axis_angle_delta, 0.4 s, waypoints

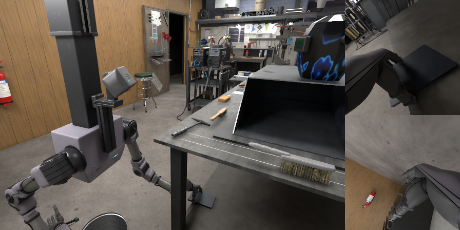R -293 -106 145, -84 34 41, -42 6 -91, 96, tips 15 -12 123, 26 105 124, 5 106 125, -16 106 122, -40 102 103. L 415 493 18, 16 5 -99, -14 -99 -7, 96, tips 17 10 122, 26 -103 125, 5 -116 121, -17 -113 118, -39 -100 104. Base. Camera 731 -629 1097, -39 85 -35, 91 41 0

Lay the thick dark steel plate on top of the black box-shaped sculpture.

right position: -0.2 0.0 0.1
left position: -0.5 0.0 -0.6; rotation: -0.87 0.41 0.27 1.5; thumb: -0.1 2.0 -0.9; index: 0.2 -2.3 -1.2; middle: 0.0 -1.1 -1.1; ring: -0.1 -1.2 -0.9; little: -0.3 -1.5 -1.1
base: 0.0 0.0 0.0
